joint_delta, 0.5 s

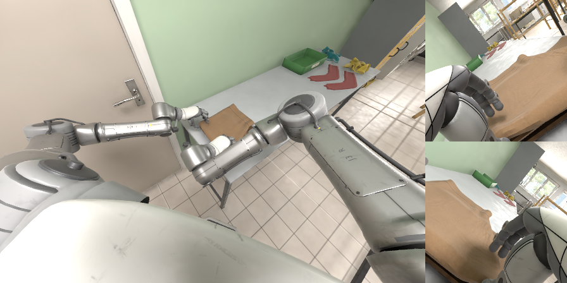R joints 86 -1 -112 106 49 -114 161, 491 102 876, 33 -18 -93, 82 -43 38, 40, tips 14 23 134, 25 79 135, 6 79 135, -11 79 132. L joints 21 66 -50 113 36 -17 25, 603 268 875, 29 -24 -93, -70 60 -38, 40, tips 14 -23 134, 25 -79 135, 6 -79 135, -11 -79 131. Torso joints 767. Base. Head 20 54. Camera 124 28 1455, 54 20 -82, 35 -94 0

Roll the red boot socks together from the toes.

R521535585560556522484499t500499500i500500500m500500500r500500500 L577587451577583405519501t500500500i500500500m500501500r500500500 T498 B500500500
